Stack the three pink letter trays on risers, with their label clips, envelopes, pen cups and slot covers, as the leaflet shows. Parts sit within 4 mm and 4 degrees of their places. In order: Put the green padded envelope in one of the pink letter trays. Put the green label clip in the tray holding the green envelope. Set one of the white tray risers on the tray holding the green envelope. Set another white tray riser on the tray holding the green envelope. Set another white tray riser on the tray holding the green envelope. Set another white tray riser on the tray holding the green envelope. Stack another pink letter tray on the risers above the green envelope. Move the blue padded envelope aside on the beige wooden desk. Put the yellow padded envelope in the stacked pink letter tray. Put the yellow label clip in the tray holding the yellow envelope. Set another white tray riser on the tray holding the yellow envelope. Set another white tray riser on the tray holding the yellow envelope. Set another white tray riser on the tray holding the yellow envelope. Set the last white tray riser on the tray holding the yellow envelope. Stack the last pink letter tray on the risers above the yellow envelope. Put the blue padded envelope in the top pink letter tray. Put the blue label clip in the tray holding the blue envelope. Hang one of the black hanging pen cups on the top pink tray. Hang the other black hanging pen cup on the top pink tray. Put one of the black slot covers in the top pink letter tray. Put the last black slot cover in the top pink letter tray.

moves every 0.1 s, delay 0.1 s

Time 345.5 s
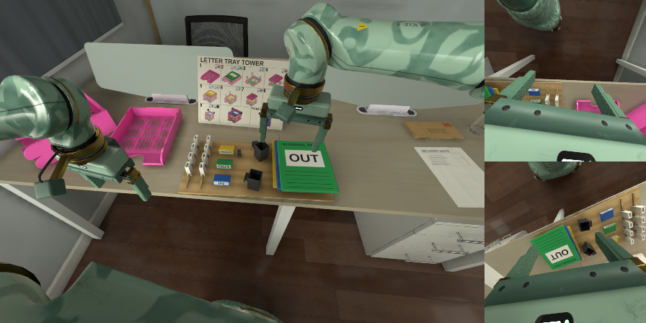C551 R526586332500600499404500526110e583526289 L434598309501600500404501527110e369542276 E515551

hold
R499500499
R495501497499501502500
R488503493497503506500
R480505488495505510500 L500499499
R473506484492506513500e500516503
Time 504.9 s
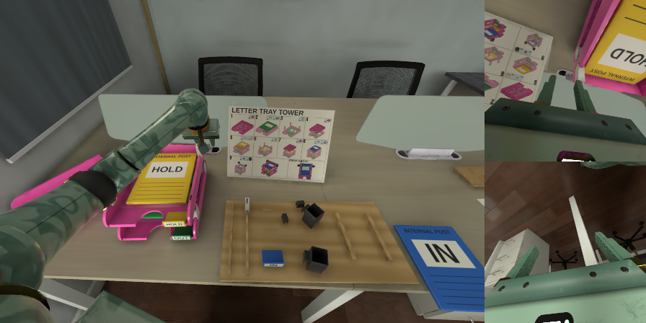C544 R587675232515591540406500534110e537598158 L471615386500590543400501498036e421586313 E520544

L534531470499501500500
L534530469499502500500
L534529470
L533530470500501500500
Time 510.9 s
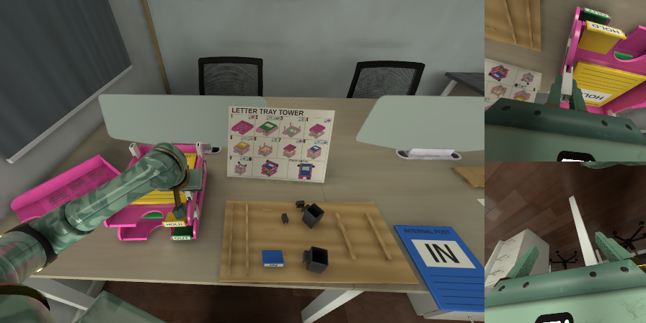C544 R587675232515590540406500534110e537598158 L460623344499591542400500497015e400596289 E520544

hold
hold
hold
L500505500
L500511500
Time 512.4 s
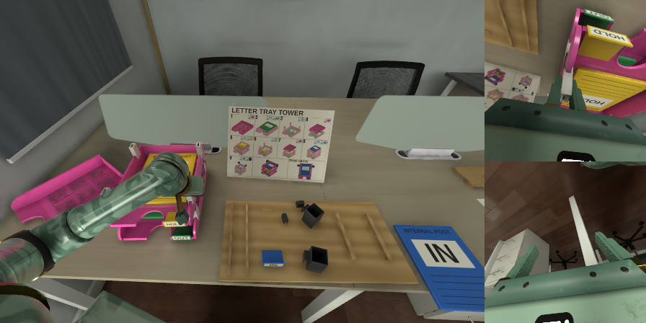C544 R587675232515590540406500534110e537598158 L460629345499590543400500497015e399598286 E520544

hold
hold
L500490499
L500473499
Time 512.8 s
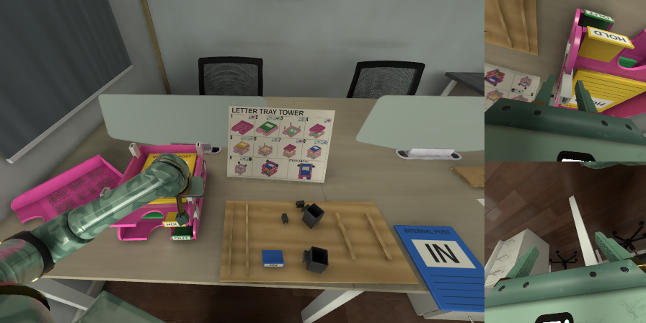C544 R587675232515591540406500534110e537598158 L460630344499590543400500497040e399598286 E520544

L497463503499501500500
L493461509498502501500
L483469518498504503500e494481516
L471484529496507504500e491486506
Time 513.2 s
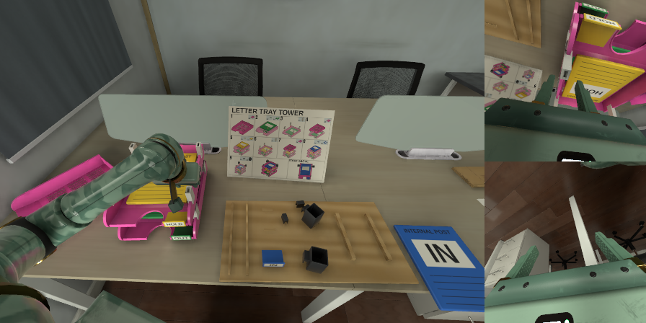C544 R587675232515590540406500534110e537598158 L459616346499591542400500499040e398592293 E520544

L462494534495509503500e488490499
L456498533496510502500e487492495
L453501528496510501500e487495491
L451504523497510500500e488496489
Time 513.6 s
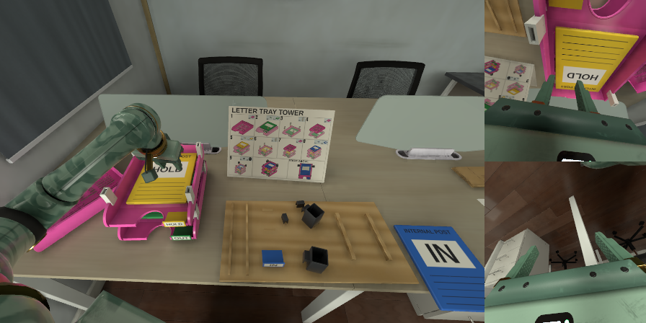C544 R587675232515591540406500534110e537598158 L443612359501593536401496512040e394587293 E520544

L450507519498510499500e489499487
L449510514499510499500e491501486
L448513509500510499500e492502484
L448515505501509498500e493504484
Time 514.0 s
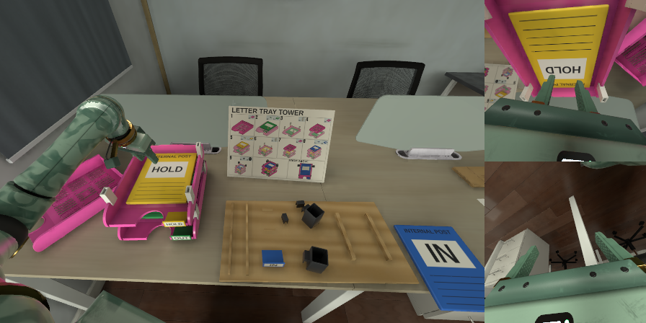C544 R587675232515590540406500534110e537598158 L421615367508595531404499527040e389587288 E520544

L449516500501509498500e495506484
L449518496502509498500e496507484
L450521492503508498500e498508483
L453524488504508498500e500510483
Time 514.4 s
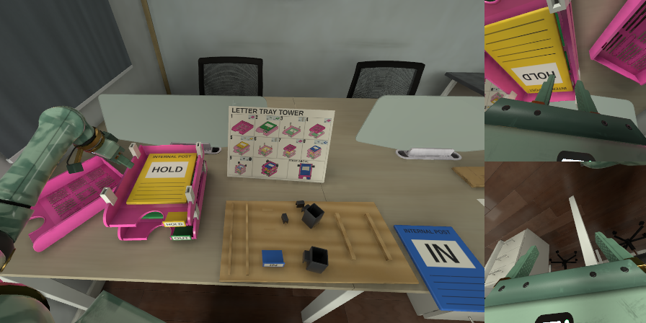C544 R587675232515590540406500534110e537598158 L402621368516594530408503539040e387589281 E520544

L455527485504508498500
L458531482505507499500
L462533480505506499500
L464535477505506499500
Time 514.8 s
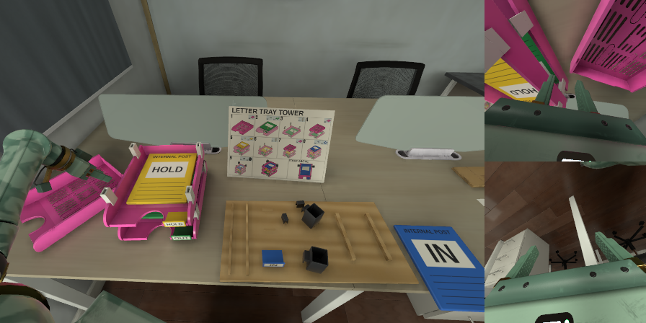C544 R587675232515590540406500534110e537598158 L380634361525591534415504552040e387593274 E520544

L468533477506505500500
L474528479505504501500
L483520485503502501500
L492509493
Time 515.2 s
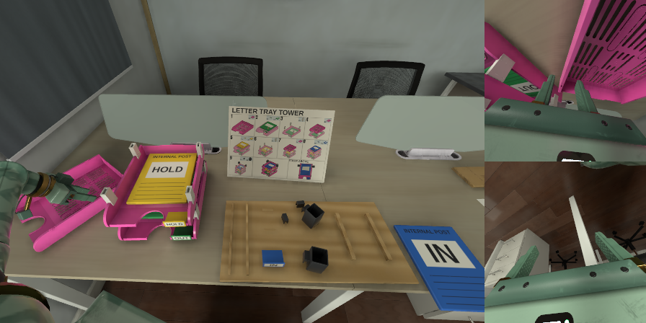C544 R587675232515590540406500534110e537598158 L368646352530587539419502558040e388596269 E520544

hold
hold
hold
hold
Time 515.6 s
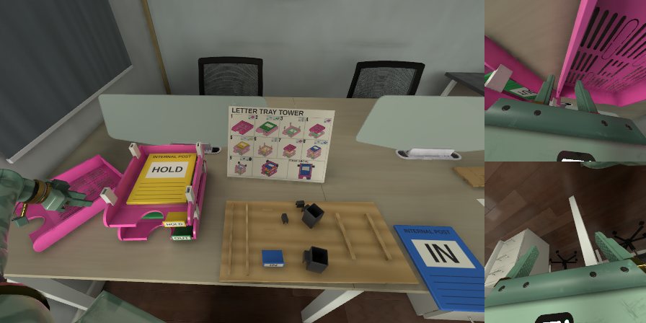C544 R587675232515590540406500534110e537598158 L364650349530586540419500559040e388597268 E520544

L499510498500501500500
L498520496
L498525497500501501500
L498526499
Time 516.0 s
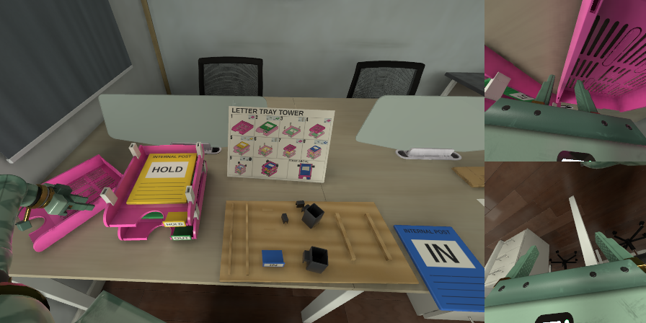C544 R587675232515590540406500534110e537598158 L364656348530587540420500560040e389597269 E520544

L499522500
L499517500
L499509499
hold
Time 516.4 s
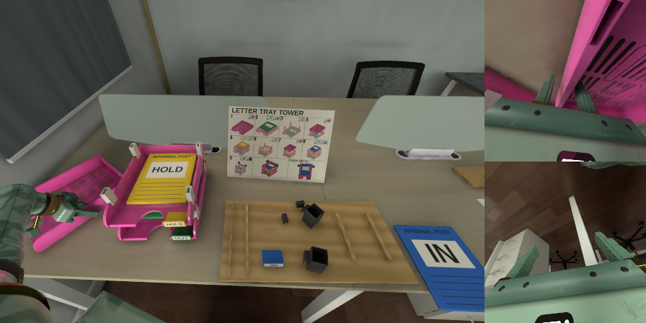C544 R587675232515591540406500534110e537598158 L364665348530587540420500561040e391598273 E520544

hold
hold
hold
L500500500500500500460
hold
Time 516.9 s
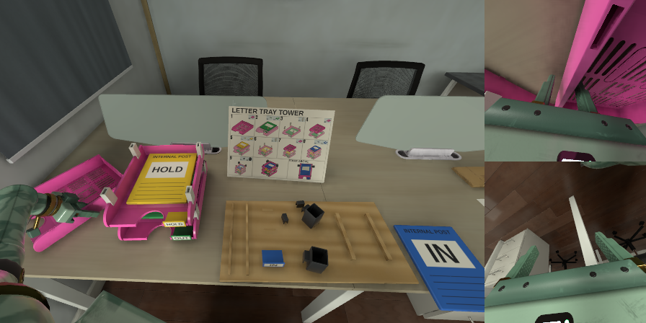C544 R587675232515590540406500534110e537598158 L364665348530587540420500561039e392598273 E520544

hold
hold
L501491500
L502477500
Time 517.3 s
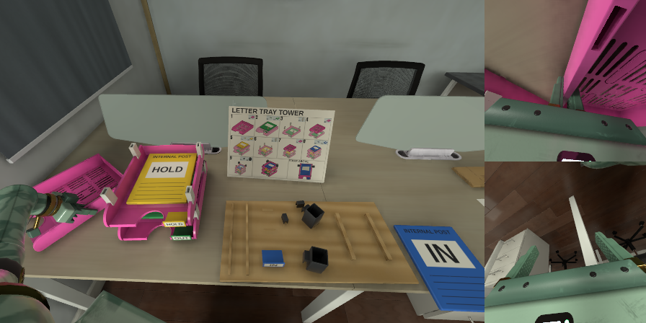C544 R587675232515590540406500534110e537598158 L364665348530587539420500561008e392598273 E520544

L503463501
L506454501501500500500e493499485
L510449502501499500500e493497486
L513447502501498500500
